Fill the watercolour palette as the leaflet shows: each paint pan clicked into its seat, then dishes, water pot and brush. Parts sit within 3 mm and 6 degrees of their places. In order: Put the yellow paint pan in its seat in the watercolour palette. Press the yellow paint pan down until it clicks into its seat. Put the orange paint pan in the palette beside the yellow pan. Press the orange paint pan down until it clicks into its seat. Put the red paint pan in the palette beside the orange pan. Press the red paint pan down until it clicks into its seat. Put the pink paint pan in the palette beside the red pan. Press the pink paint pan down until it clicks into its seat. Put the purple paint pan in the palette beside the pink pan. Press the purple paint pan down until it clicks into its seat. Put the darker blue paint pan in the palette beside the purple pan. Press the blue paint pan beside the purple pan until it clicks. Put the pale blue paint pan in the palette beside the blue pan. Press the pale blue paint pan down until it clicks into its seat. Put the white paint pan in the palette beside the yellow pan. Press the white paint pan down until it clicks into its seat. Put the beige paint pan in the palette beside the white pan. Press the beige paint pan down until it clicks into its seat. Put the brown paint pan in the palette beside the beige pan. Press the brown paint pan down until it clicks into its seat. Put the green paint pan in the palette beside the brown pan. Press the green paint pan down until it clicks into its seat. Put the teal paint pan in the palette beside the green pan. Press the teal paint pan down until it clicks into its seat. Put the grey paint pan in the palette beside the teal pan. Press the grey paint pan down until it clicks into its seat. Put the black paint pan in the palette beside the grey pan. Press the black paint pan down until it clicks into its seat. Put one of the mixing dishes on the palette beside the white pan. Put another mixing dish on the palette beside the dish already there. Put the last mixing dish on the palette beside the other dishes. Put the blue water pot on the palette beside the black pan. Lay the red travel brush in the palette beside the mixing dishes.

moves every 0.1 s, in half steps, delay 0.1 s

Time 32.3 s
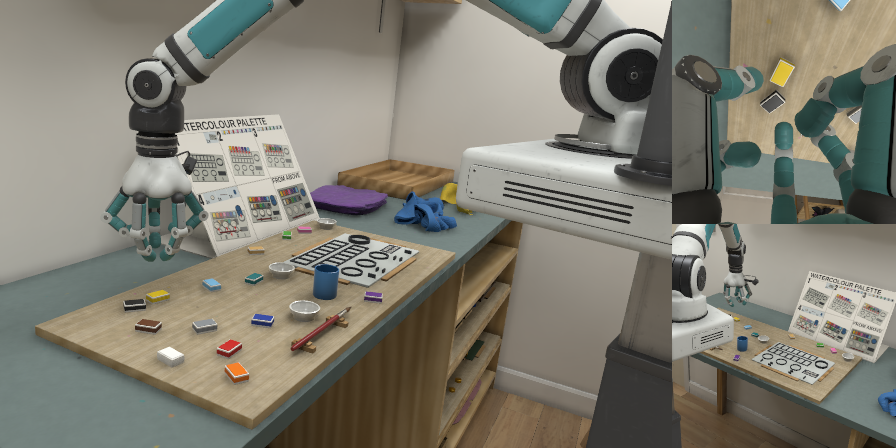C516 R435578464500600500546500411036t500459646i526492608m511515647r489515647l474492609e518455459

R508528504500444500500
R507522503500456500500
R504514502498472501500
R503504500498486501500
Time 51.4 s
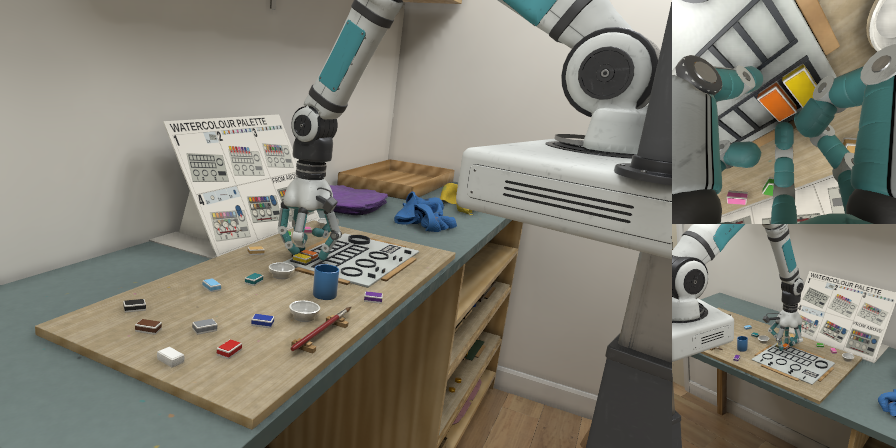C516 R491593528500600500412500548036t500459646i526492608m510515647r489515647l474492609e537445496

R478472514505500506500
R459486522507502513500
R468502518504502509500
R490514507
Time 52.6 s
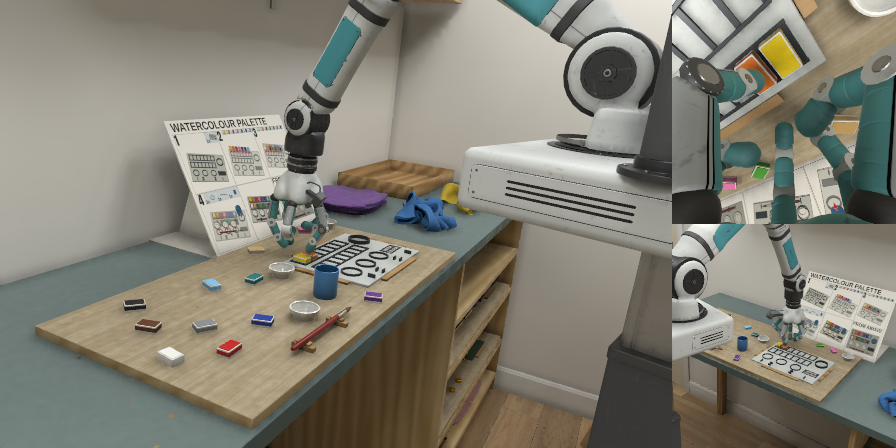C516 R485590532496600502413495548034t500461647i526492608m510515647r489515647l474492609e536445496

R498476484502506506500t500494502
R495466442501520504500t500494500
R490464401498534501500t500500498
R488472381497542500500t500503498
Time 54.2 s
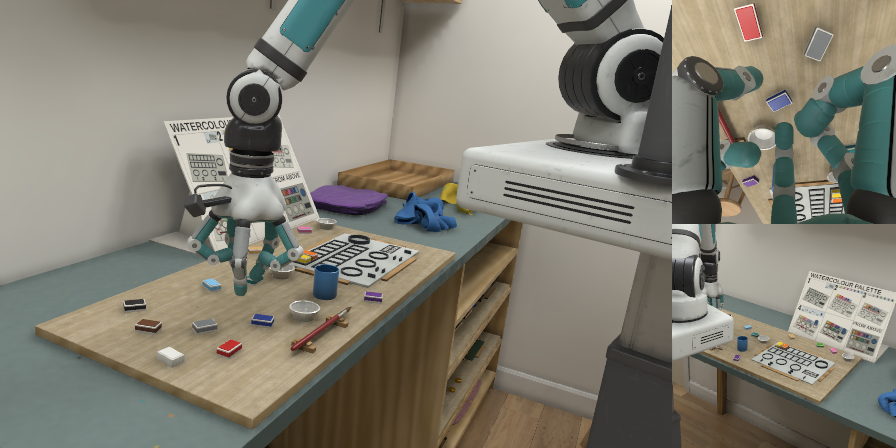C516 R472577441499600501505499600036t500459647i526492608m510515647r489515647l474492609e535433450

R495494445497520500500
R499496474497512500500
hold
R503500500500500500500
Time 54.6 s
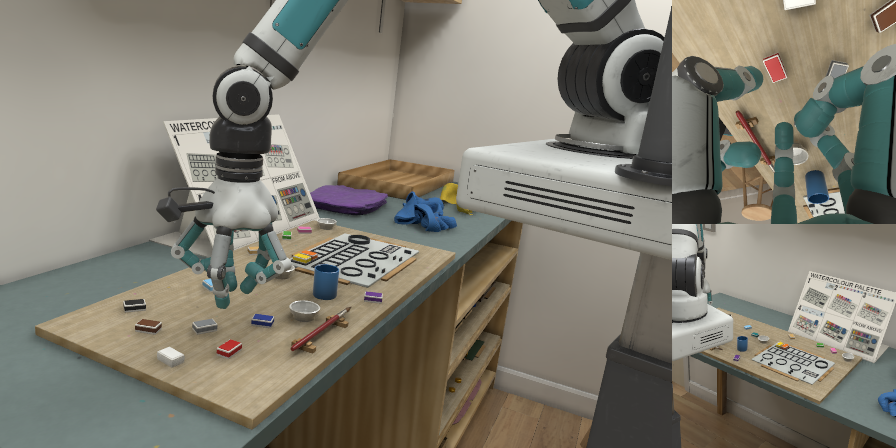C516 R471576431500600500519500598036t500459647i526492608m510515647r489515647l474492609e534434443

hold
hold
R504516499500510500500
R505534496498520501500
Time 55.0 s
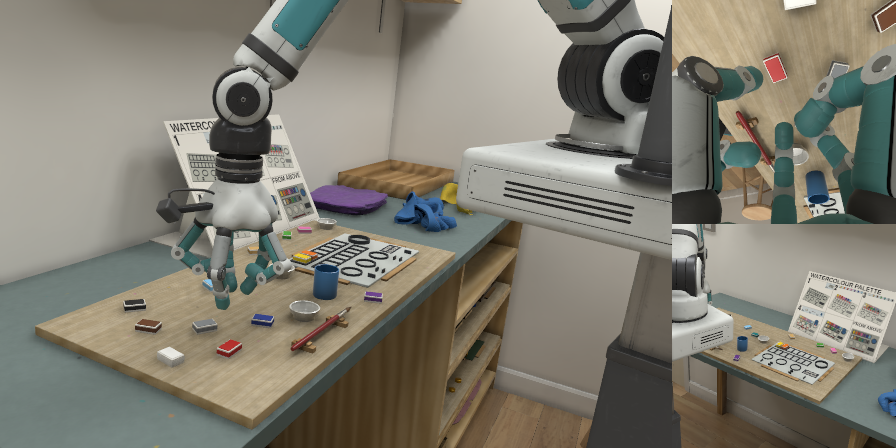C516 R471578431500600500522500598036t500459647i526492608m510515647r489515647l474492609e533435443

R504550495498528501500
R506558495500530500500
R508554497500524500500
R506544498501514502500
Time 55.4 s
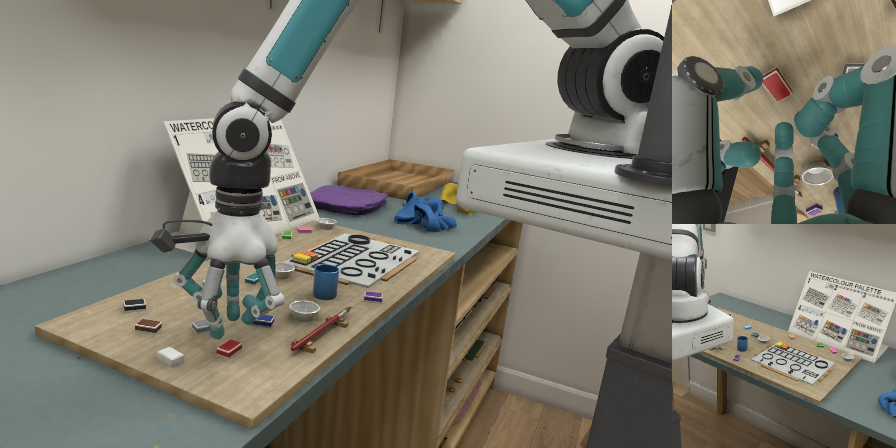C516 R472590429500600500540500591036t500459647i526492608m510515647r489515647l474492609e527442441

R503530500501506502500
R503520500
R503508500
R503500500498500501500
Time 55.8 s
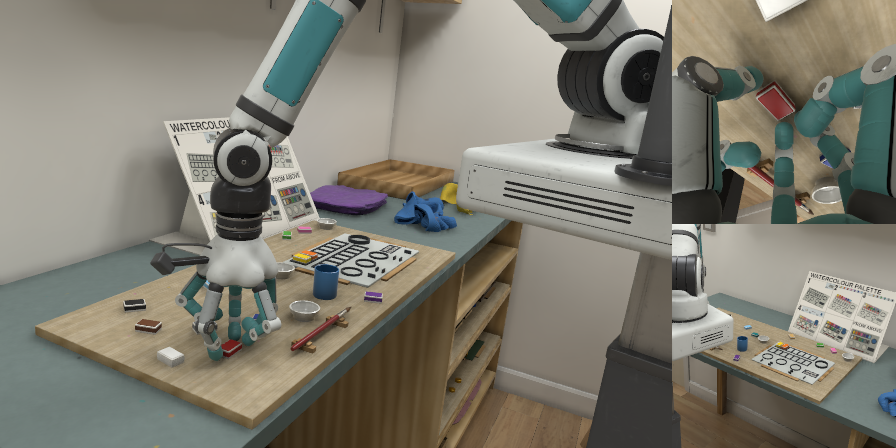C516 R472595429500600500543500590036t500459647i526492608m510515647r489515647l474492609e525445440

hold
hold
Rt500511500m498497499r503496500
hold
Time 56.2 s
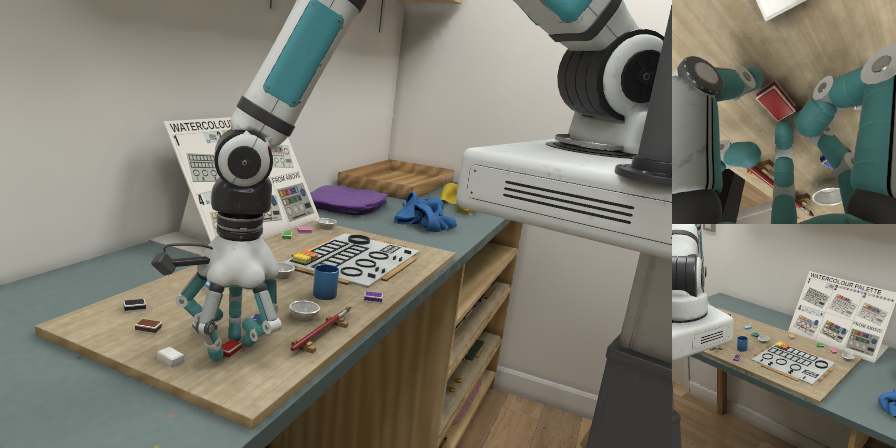C516 R472595429500600500543501590033t500461647i526492608m510514647r490515647l474492609e525445441

hold
hold
Rt500503499m499498500r501498499
Rt500505498m498497500r501497498
Rt500506497m498495500r502496497
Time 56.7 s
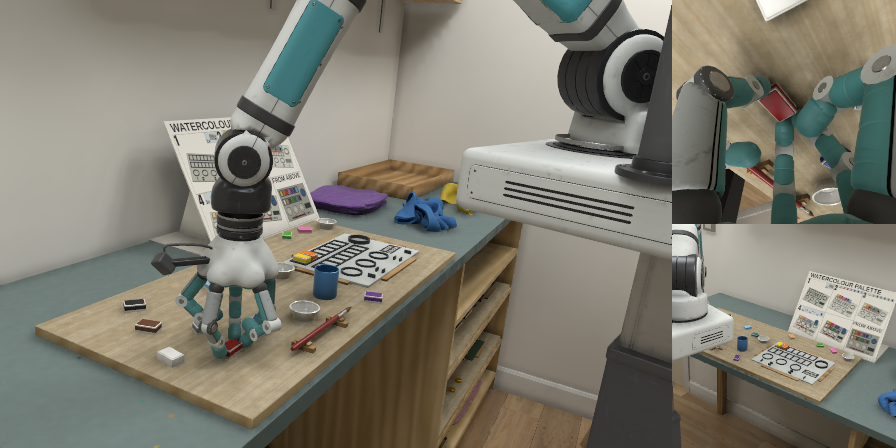C516 R472595429500600500543501590025t500468647i526492608m509512647r491512647l474492609e525445441

Rt500507496m498495499r502495497
Rt500507496m498494498r502495497
Rt500508497m498495497r501494497
hold
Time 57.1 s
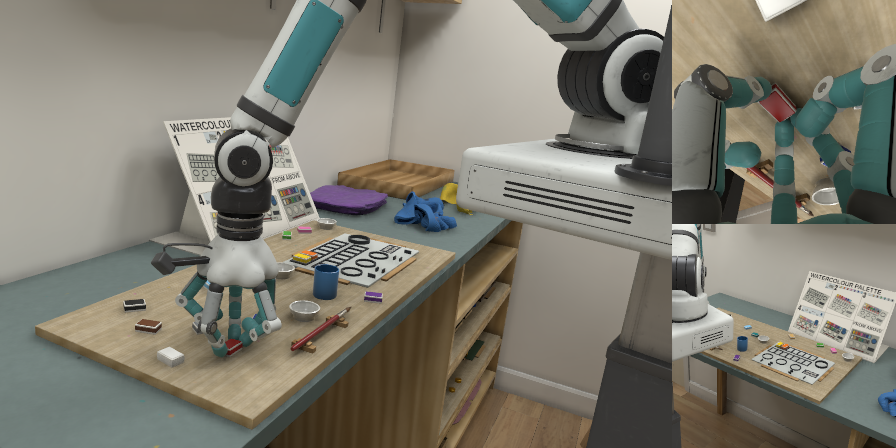C516 R472595429500600500543501590024t500469646i526492608m508512648r492512647l474492609e525445441

hold
R504480505500498500500
R506460518500492500500
R513452552500478500500
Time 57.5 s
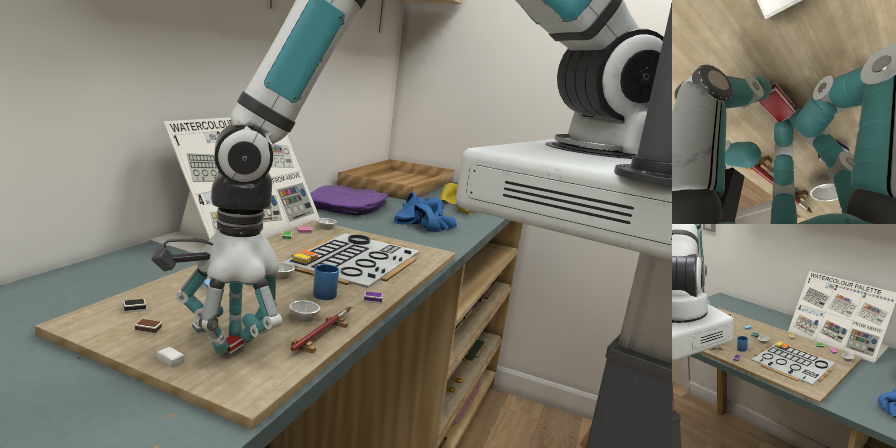C516 R472592430500600500542501591024t500469646i526492608m508512647r491512646l474492609e526444441

R522458588500464500500
R525470610500456500500
R527482616500452500500
R528492618502450499500
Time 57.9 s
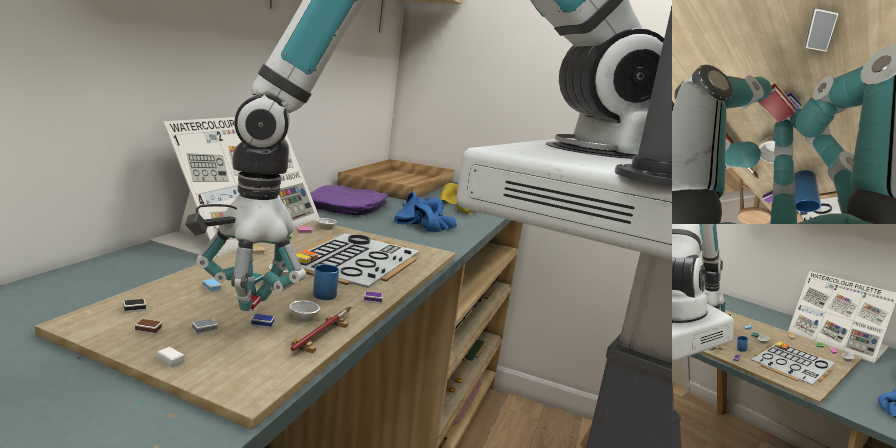C516 R476585450499600499515501599024t500469646i526492608m508512647r491512646l474492609e531436451

R527496619503450500500
R527494619503450500500
R527494619500448500500
R529496619500448500500
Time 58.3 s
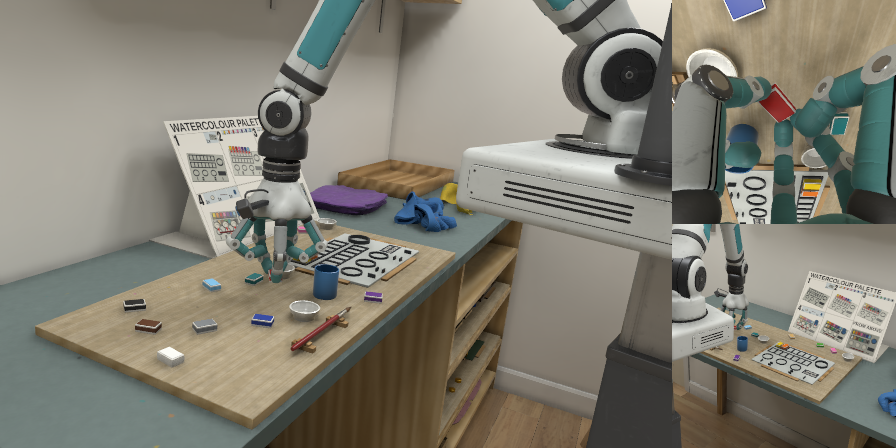C516 R482584479500600499473501596024t500469646i526492608m508512647r491512646l474492609e535434468

R529496619503450500500
R527496619503450500500
R527496619502450499500
R527498619502450499500
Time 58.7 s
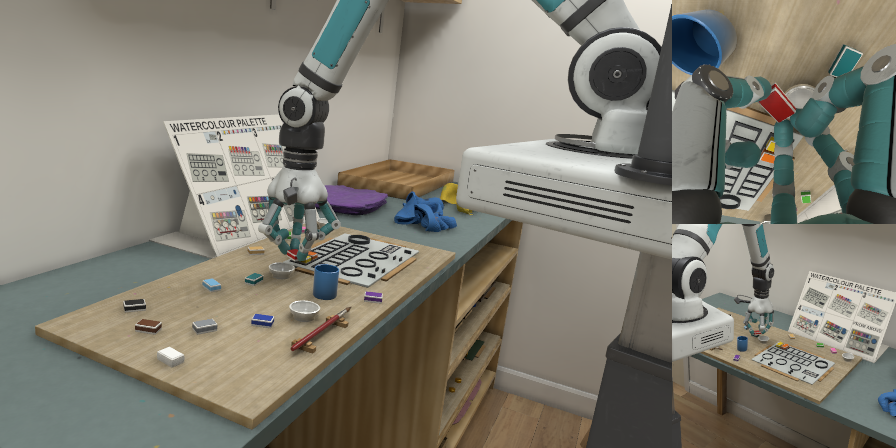C516 R487583502499600499443500582024t500469646i526492608m508512647r491512646l474492609e538434479

R528500618503450500500
R526508612503452500500
R522516600502456499500
R515524568500470500500
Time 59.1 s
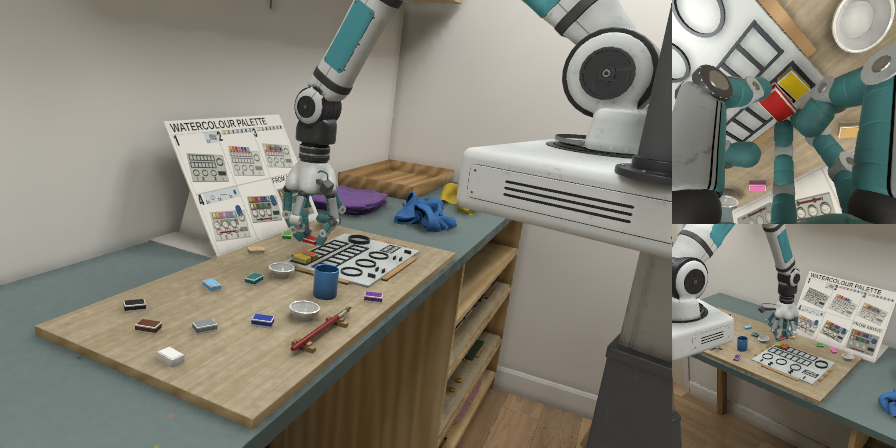C516 R493585529500600499415500553024t500469646i526492608m508512647r491512646l474492609e541439495

R509528533501486502500
R504518509503496500500
hold
R502498499
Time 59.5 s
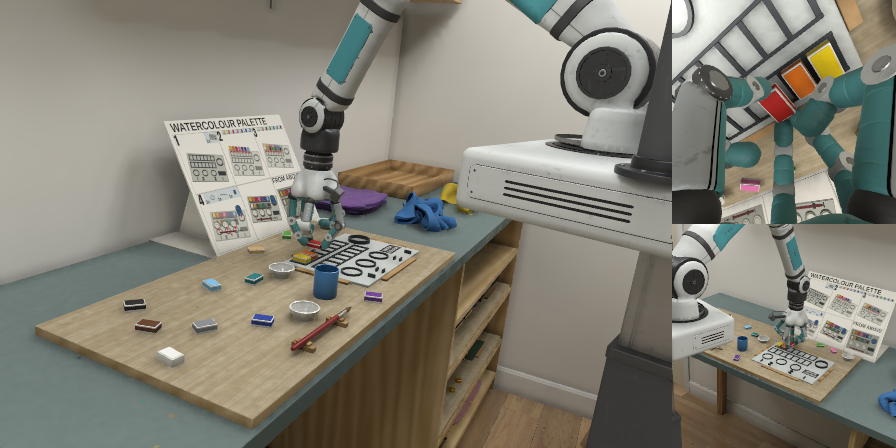C516 R494589534500600500412500548024t500469646i526492608m508512647r491512646l474492609e540443498

hold
R503500500
R503508500
R503514500
R503514500
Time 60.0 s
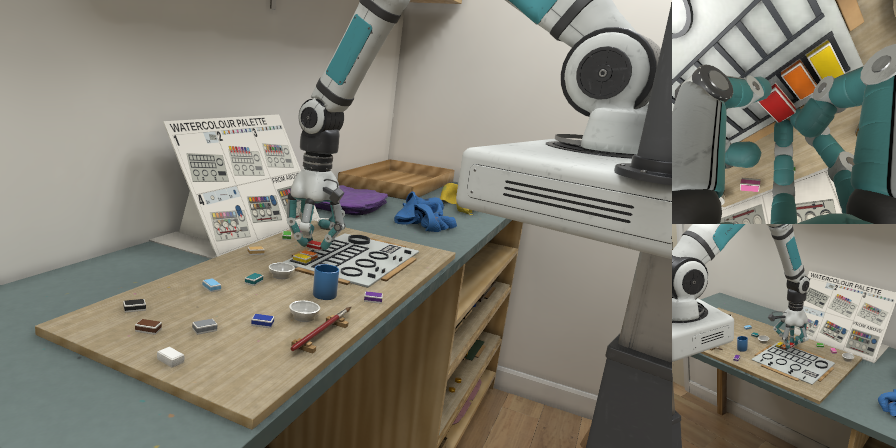C516 R494591534500600500412500548024t500469646i526492608m508512647r491512646l474492609e540444499

R503510500
hold
hold
hold
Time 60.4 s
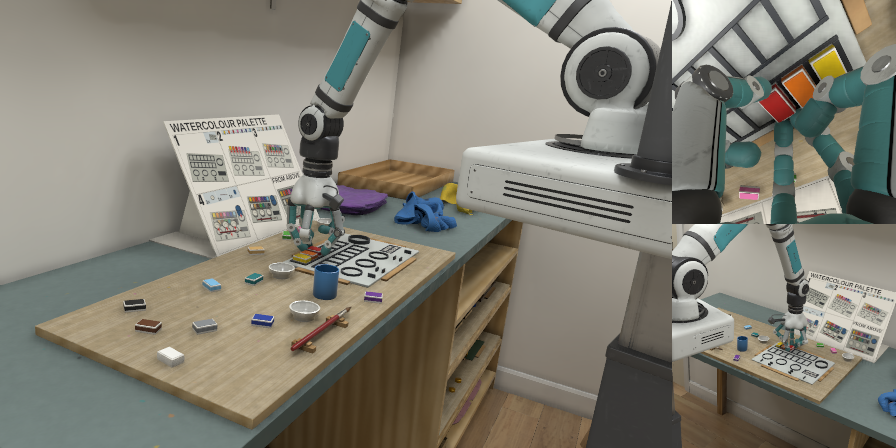C516 R494593534500600500412500548024t500469646i526492608m508512647r491512646l474492609e539445499

Rt500490500m502503500r498503500
Rt500488500m503505500r497505500
Rt500488499
Rt500496500m502502500r499502500
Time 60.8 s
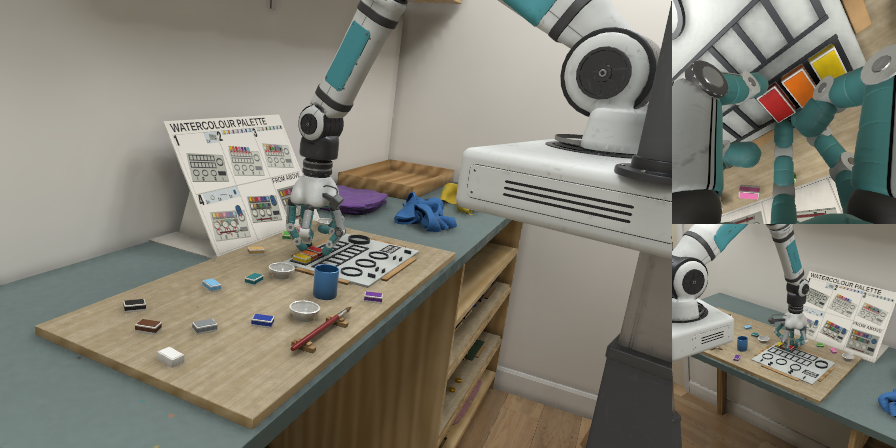C516 R494593534500600500412500548034t500460646i526492608m510514647r489514646l474492609e539445499

Rt500501500
Rm500499499r501499500
Rt500502501
hold
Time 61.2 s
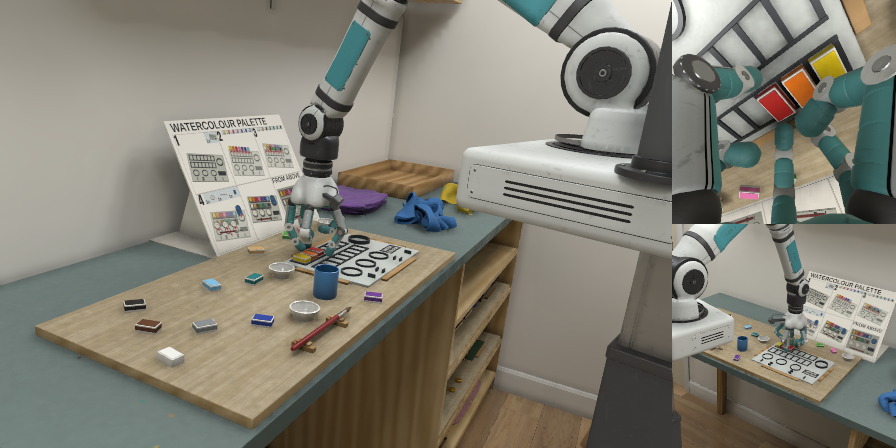C516 R494593534500600500412500548036t500459647i526492608m510515646r489515646l474492609e539445499

hold
R502484499
R498470501
R478472514503500508500
R462486525507500513500
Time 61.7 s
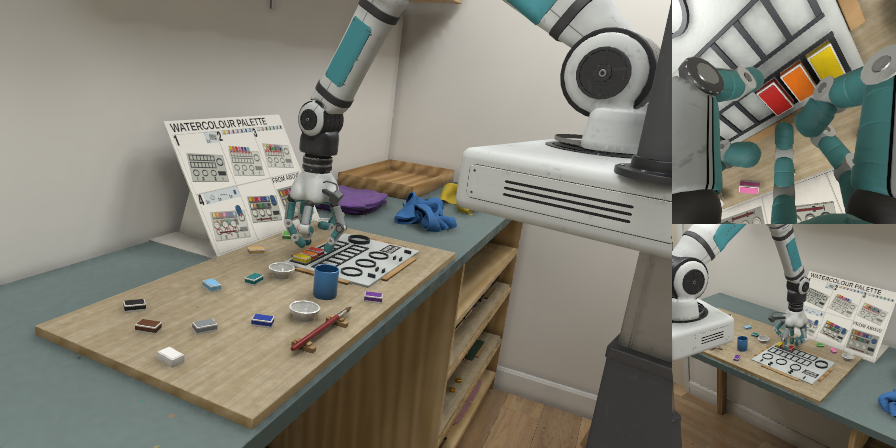C516 R493589534499600500412499548035t500460647i526492608m510515646r489515646l474492609e540442498

R471504521
R490516507
R500520500501500502500
R504518499t500499500
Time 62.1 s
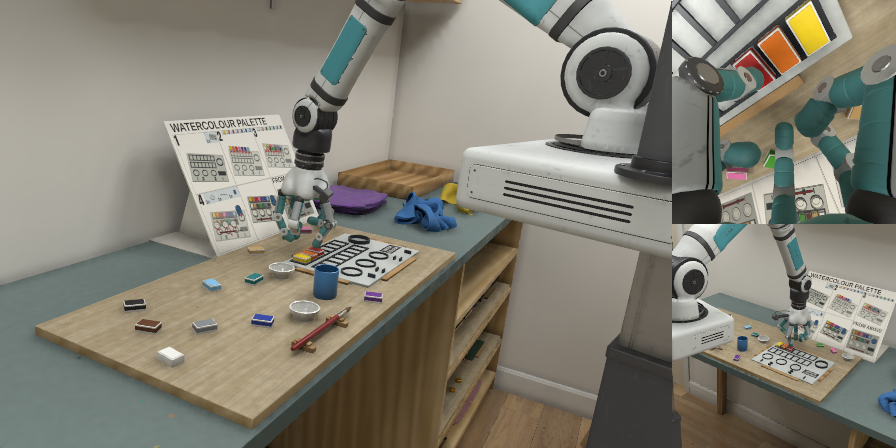C516 R487590537495600503412494548035t500460646i526492608m510515646r489515646l474492609e539445499

hold
R501514502t500496501
Rt500495502
Rt500495503
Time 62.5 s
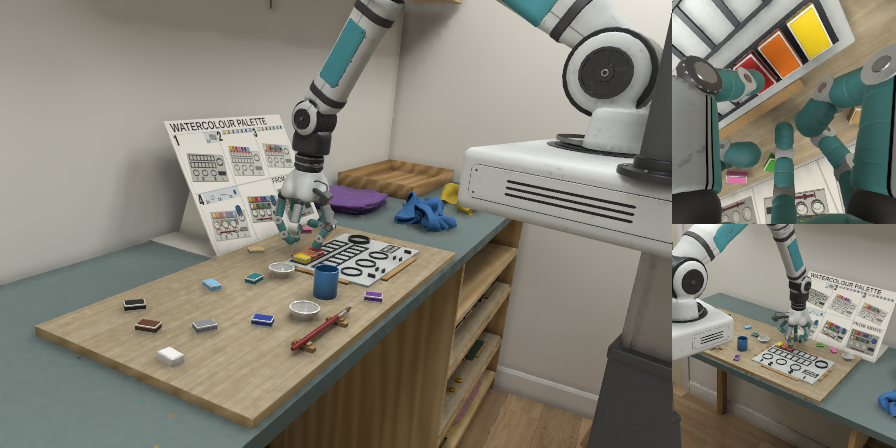C516 R488591537495600503412495548035t500460645i526492608m510515646r489515646l474492609e538446499

R503510500t500495504
R503492500501498504500t500495504
R503472510501492504500
R501458546503474500500t500498501
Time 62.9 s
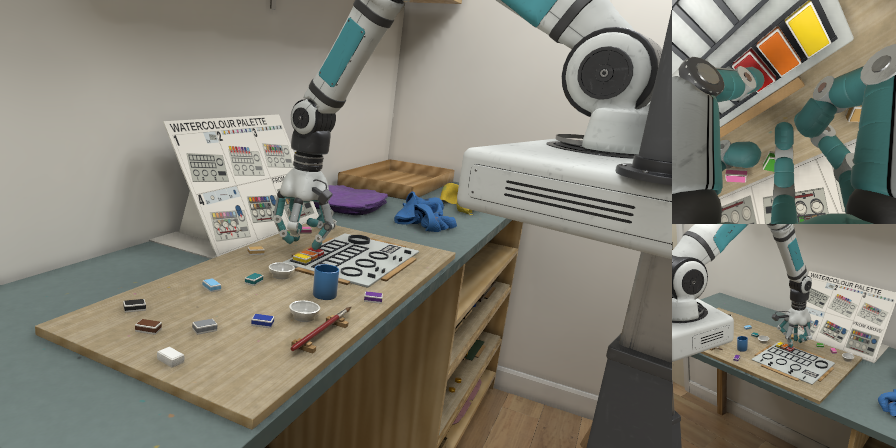C516 R487590538495600502412495547037t500456649i526492608m510515646r489515646l474492609e539444499

R501456583503452498500t500502498
R500468606500440497500t500503498
R499482612499438496500t500503498
R497496608500440493500
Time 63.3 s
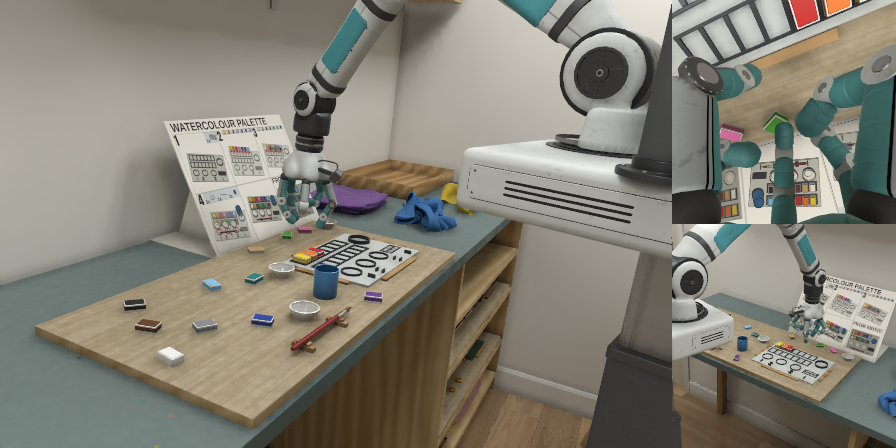C516 R487582556496600501401496513036t500458647i526492608m510515646r489515646l474492609e542449507

R497506598501444494500
R498508573500456497500
R501506549499472498500
R502502523500486500500
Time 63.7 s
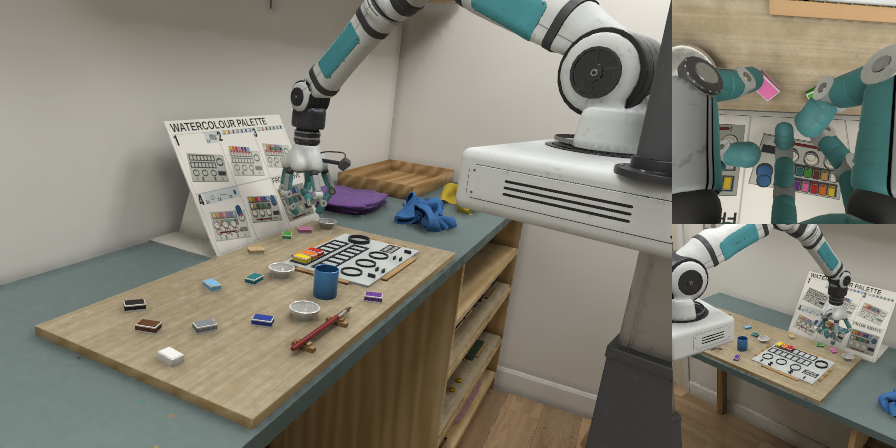C516 R486583575500600499403500476035t500459647i526492608m510515646r489515646l474492609e542460515

R502500506
hold
hold
hold
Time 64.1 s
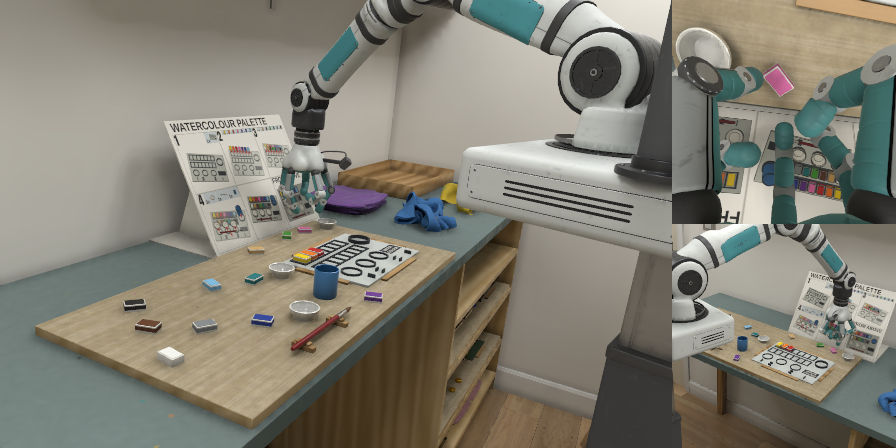C516 R486584577500600500404500472035t500459647i526492608m510515646r489515646l474492609e542461515

hold
hold
R502500499
hold
R502498499
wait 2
R502516499
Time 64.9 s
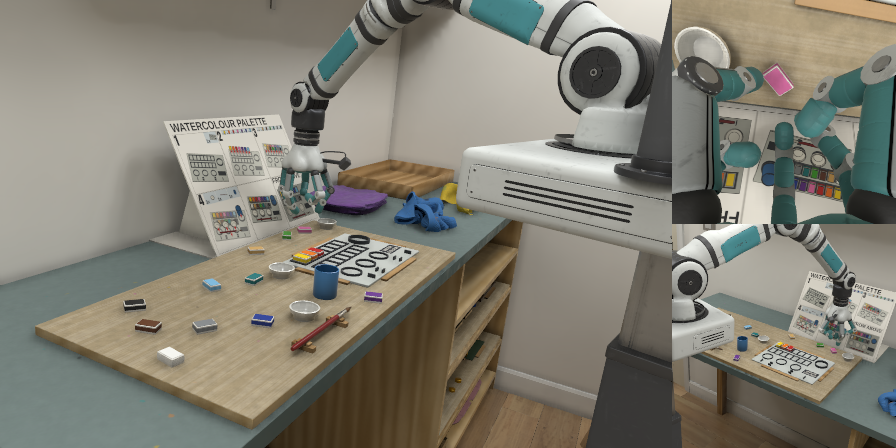C516 R486584577500600500404500472035t500459647i526492608m510515646r489515646l474492609e542461515

R502534499
R502542499502502499500
R502538499
R503530498
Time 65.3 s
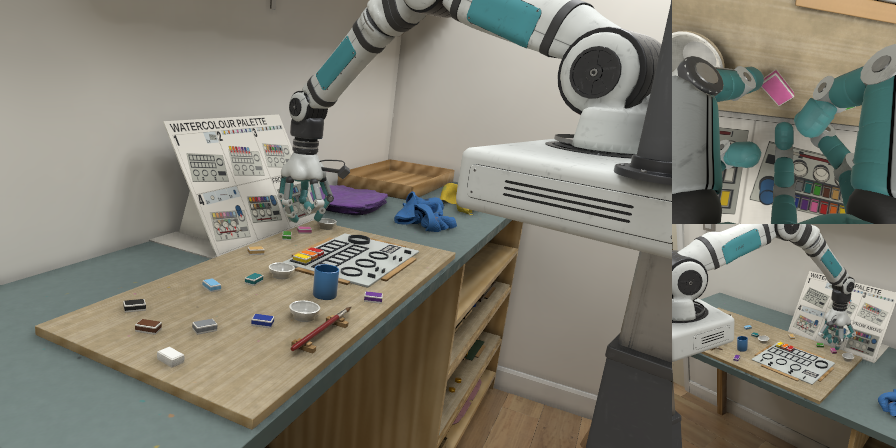C516 R486591577500600500404500473035t500459647i526492608m510515646r489515646l474492609e540466517

R503518500
R503508500
hold
R502498499
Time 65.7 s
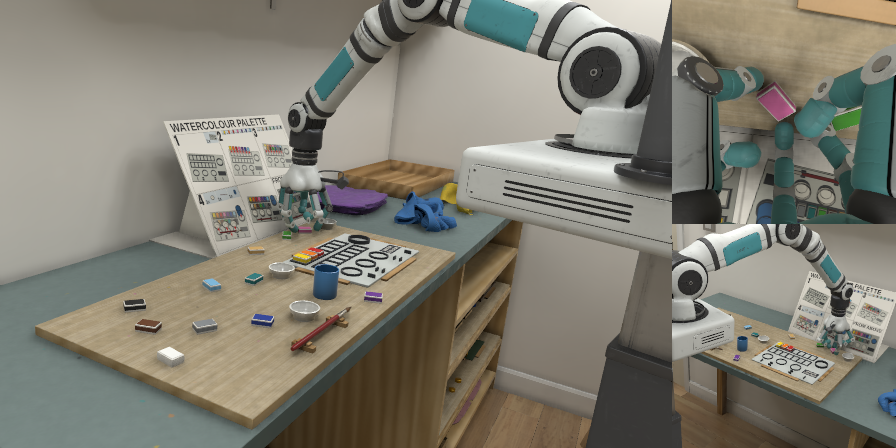C516 R486595576500600500404500473035t500459647i526492608m510515646r489515646l474492609e539468517

hold
Rt500510500m498497500r502497500
hold
Rm498497500
hold
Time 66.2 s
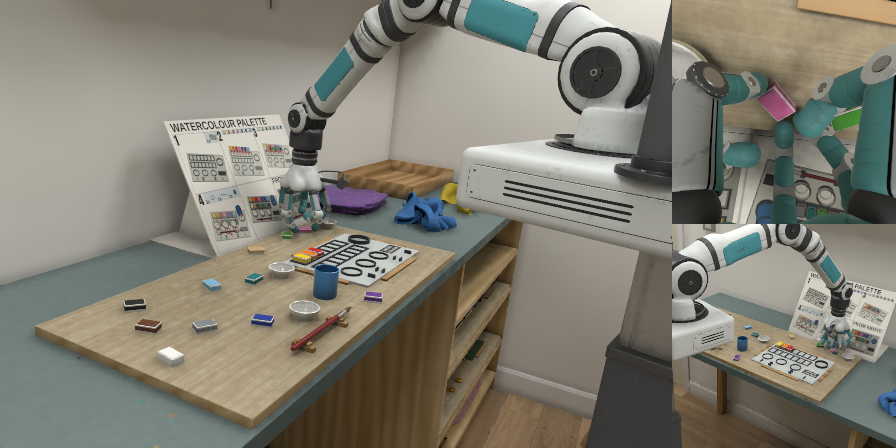C516 R486595576500600500404500473027t500467647i526492608m509513647r491513647l474492609e539468517

Rt500504499m499498500r501498500
Rt500505499m499497500r502496500
Rt500506498m498496499r503495500
Rt500507498m498495498r503494499
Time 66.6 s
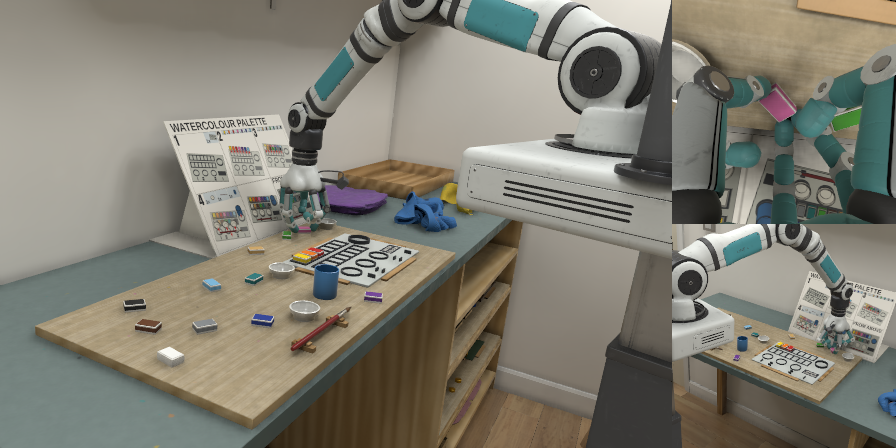C516 R486595576500600500404500473025t500469647i526492608m509512648r492512648l474492609e539468517

Rt500508497m498494497r503494497
Rt500508496m498494496r501496497
hold
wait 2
R504478492500504500500
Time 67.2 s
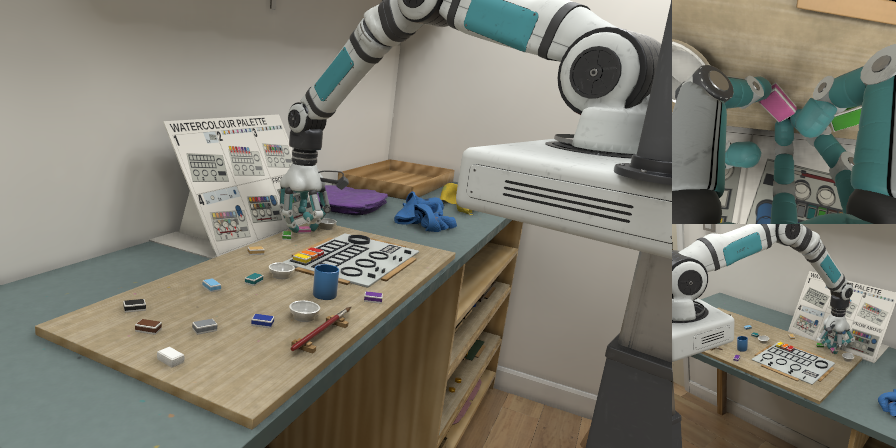C516 R486595576500600500404500473024t500469646i526492608m508512647r492512647l474492609e539468517

R508460480500510500500
R517454448500530500500
R528462416500550500500
R532472398500560500500
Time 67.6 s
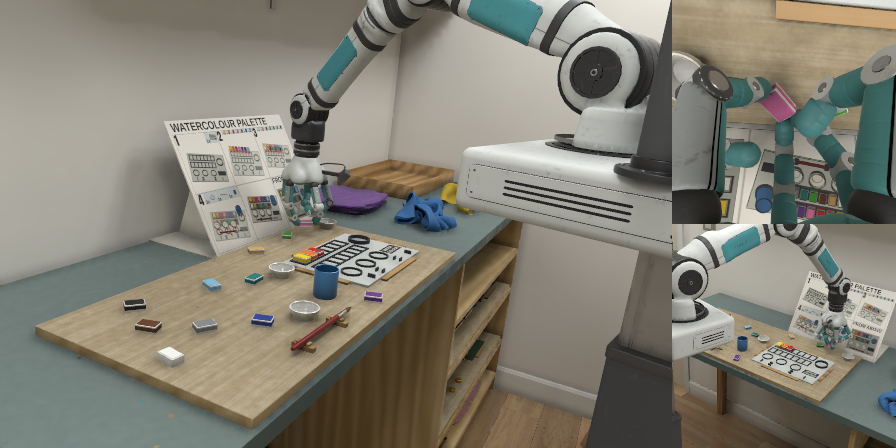C516 R488588569500600500401500489024t500469646i526492608m508512647r492512647l474492609e542455511

R534484394498564501500
R534496397498562501500
R532506408499556498500
R523518436499538498500
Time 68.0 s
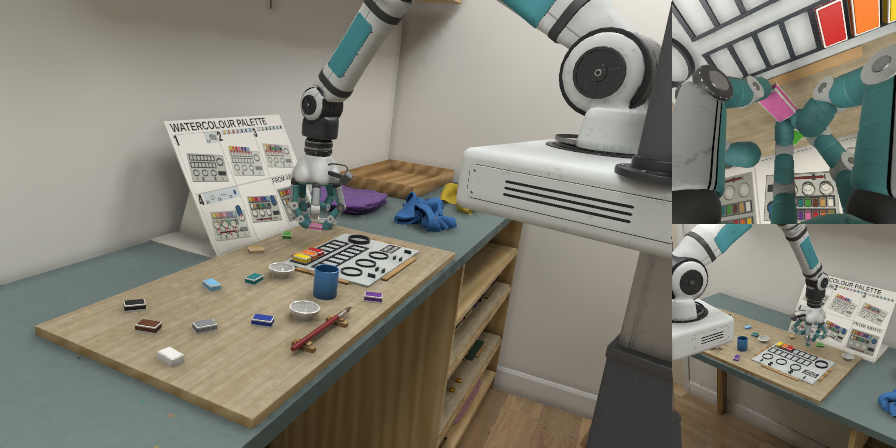C516 R495585546500600501406499535024t500469646i526492608m508512647r492512647l474492609e543443502

R511526467498520501500
R506518488498508501500
hold
hold
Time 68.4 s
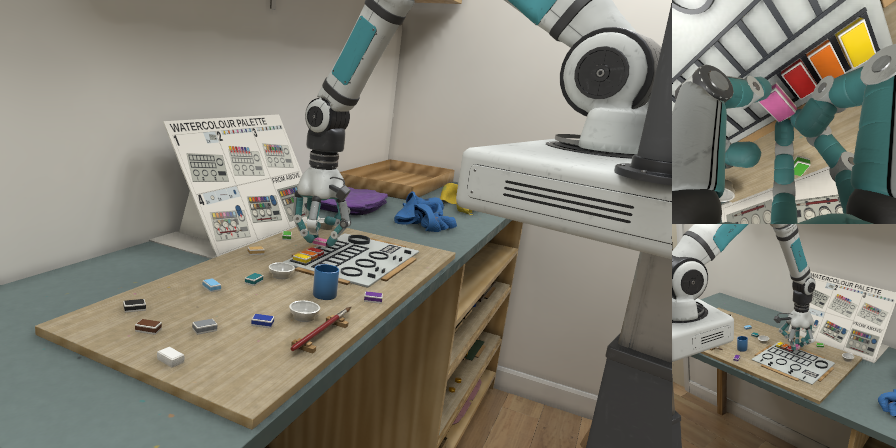C516 R497590539500600500412500548024t500469646i526492608m508512647r492512647l474492609e542443501

hold
hold
R501508502
R501516502
R503516500
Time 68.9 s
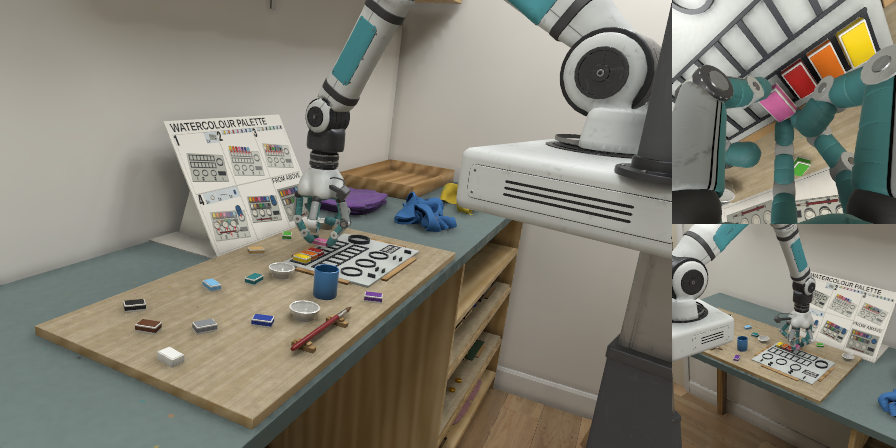C516 R497591540500600500412500548024t500469646i526492608m508512647r492512647l474492609e541445502

R504510499
R504504499
R503500500
hold
